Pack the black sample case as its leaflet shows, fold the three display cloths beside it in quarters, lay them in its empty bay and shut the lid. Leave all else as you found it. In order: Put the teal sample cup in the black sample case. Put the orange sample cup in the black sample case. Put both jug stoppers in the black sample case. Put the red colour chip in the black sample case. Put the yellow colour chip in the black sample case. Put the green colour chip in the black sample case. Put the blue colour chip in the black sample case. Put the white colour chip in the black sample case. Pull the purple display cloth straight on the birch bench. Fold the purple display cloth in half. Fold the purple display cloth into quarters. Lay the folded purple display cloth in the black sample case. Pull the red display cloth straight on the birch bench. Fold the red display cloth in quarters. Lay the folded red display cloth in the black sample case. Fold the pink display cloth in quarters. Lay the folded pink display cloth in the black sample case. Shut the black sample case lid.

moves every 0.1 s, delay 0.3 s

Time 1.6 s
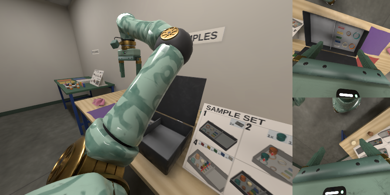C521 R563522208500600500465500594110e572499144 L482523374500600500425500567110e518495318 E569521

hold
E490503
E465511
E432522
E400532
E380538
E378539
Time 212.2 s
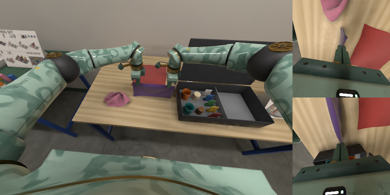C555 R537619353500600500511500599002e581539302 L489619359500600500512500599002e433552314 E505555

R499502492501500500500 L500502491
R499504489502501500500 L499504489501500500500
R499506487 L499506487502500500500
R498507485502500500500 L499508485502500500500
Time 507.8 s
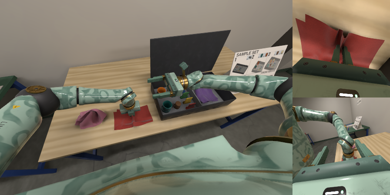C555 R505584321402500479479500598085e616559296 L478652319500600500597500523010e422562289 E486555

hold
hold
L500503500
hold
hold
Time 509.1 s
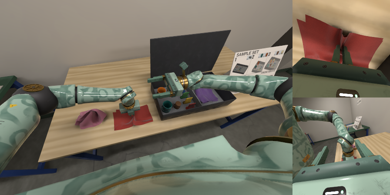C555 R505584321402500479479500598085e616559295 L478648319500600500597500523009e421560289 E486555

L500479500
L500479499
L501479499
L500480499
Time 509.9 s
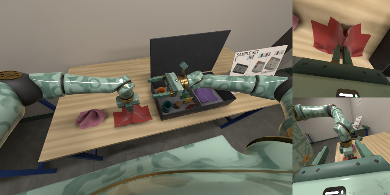C555 R505584321402500479479500598085e616559295 L478631319500600500597500523009e417549291 E486555

L500480499
L500479499
L500479499500502500500
L499480499500504500500
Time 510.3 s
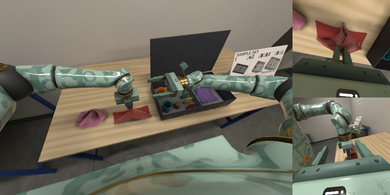C555 R505584321402500479479500598085e616559295 L478622319500600500597500523009e415543291 E486555

L498480499500506500500
L497480499500508500500
L497480498501511500500
L496480497501513500500
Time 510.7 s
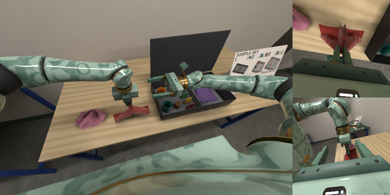C555 R505584321402500479479500598085e616559295 L478613319500600501598500517009e414537290 E486555

L495480497501514500500
L495481497501515500500
L495481498501516500500
L495480498500516500500
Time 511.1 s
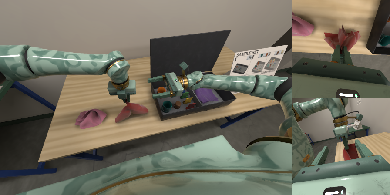C555 R505584321402500479479500598085e616559295 L476605318500600502600500499009e411531289 E486555

L495480497501516500500
L495480497501516500500
L495481497501516500500
L496482497501516500500
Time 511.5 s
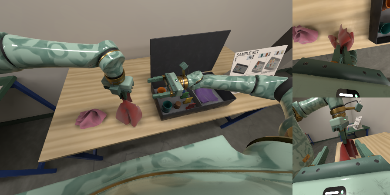C555 R505584321402500479479500598085e616559295 L474596317501600504597500475009e408524287 E486555

L496482498501516499500
L495482498501515499500
L495484497501515499500
L496485498501516499500
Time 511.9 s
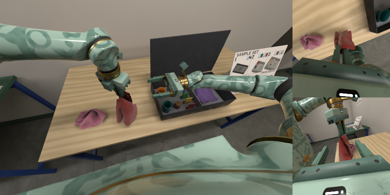C555 R505584321402500479479500598085e616559295 L472588316503600505588500452009e405519284 E486555

L496486498500516499500
L496485498500516499500
L495485498501516499500
L495485498501516499500
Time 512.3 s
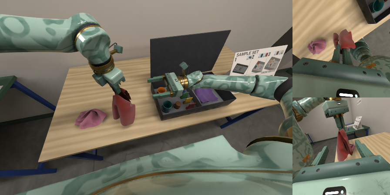C555 R505584321402500479479500598085e616559295 L470582315505600505574500433009e402515281 E486555

L495486497501515499500
L496486498501515499500
L496485498501516499500
L496485498500516498500
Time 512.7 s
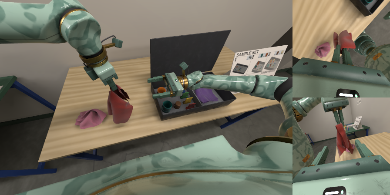C555 R505584321402500479479500598085e616559295 L468575314508600505556500417009e399512278 E486555

L496487497500514498500
L496488498501513499500
L497490498501511500500
L498492499500508500500
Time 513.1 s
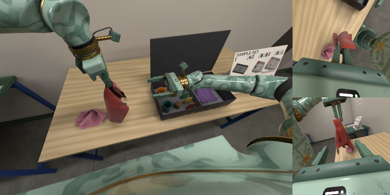C555 R505584321402500479479500598085e616559295 L466569314512599504535499406009e397510275 E486555

L499494499500506499500
L499496499500504499500
hold
hold
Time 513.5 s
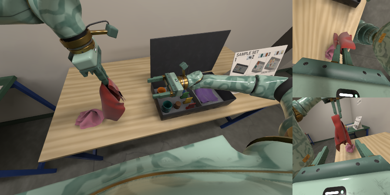C555 R505584321402500479479500598085e616559295 L465566313513599503522500403009e396509274 E486555

hold
hold
hold
hold
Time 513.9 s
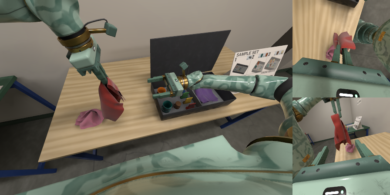C555 R505584321402500479479500598085e616559295 L465566313514599503521500402009e395509273 E486555

hold
hold
hold
hold
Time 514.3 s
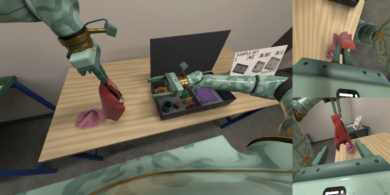C555 R505584321402500479479500598085e616559295 L465566313514599503521500402009e396509273 E486555

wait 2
R500500499500500500460 L500498500
R499500499500500501500 L500497500
R498499498 L500496499
R497499497500500501500 L500494499
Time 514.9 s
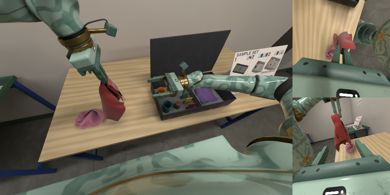C555 R505584321402500479479500598071e616559295 L465565313514599503521500402009e396508273 E486555

R496499496500500502500 L500492499
R495499495500500503500 L500491500
R493499495499500503500 L500489500
R493499495499500503500 L500487499
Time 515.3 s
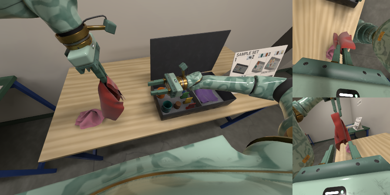C555 R504584320402498479479500598045e616561295 L465563313514599503521500402009e396507273 E486555

R492499494499500503500 L500486499
R492498493499500504500 L500485500
R492499493499500504500 L500484500
R492499493500501504500 L500484500
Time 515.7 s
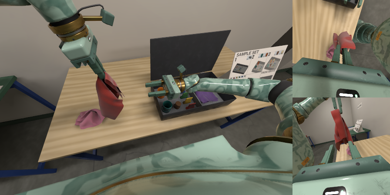C555 R501583318402493479479500598045e614563296 L465558313514599503521500402009e396505272 E486555

R491499493499501504500 L500484499
R491498493499500504500 L500485499
R492498493499500504500 L500484500
R492499493499500504500 L500484500
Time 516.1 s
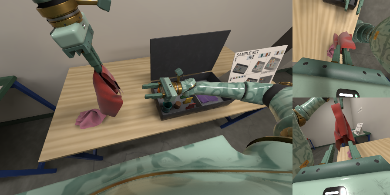C555 R497583315403487480479500598045e612567295 L465551313514599503521500402009e397502271 E486555

R492499493499500504500 L500484499
R492499493500500504500e494506502 L500485499
R491499493500500504500e493506502 L500485500
R491499493499500503500e493508500 L500484500
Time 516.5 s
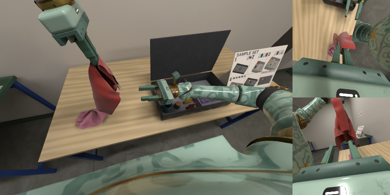C555 R494583312404481480479500598045e610572295 L465544313514599503521500402009e399498269 E486555

R492499493499500503500 L501484500
R492498493499500504500 L501485499
R492499493499500504500 L500484499
R492499493499500504500 L499484500
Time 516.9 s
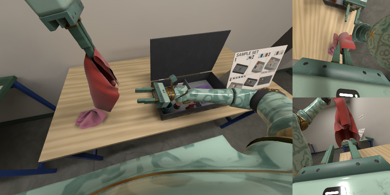C555 R490582309405476480479500598045e607575296 L465538313514599503521500402009e400495268 E486555

R492499493499500504500 L500484500
R492498493500500504500 L500485499
R492499494500500503500 L500486499
R493499494499500503500 L500486500
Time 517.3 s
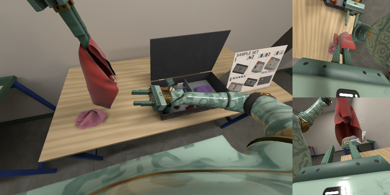C555 R487582307407470480479500598045e604580295 L465531313514599503521500402009e402492267 E486555

R494500495499500503500 L500488500
R495499496500500503500 L500490500
R496499496500500502500 L500492500
R497499496 L500493499
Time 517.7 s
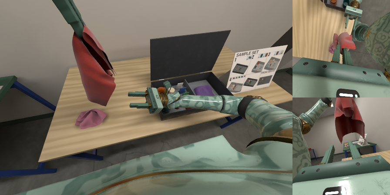C555 R484582304408465480479500598045e601584294 L465526313514599503521500402009e404489266 E486555

R497499497499500501500 L500495499501500501500
hold
L501499500500500500500
hold
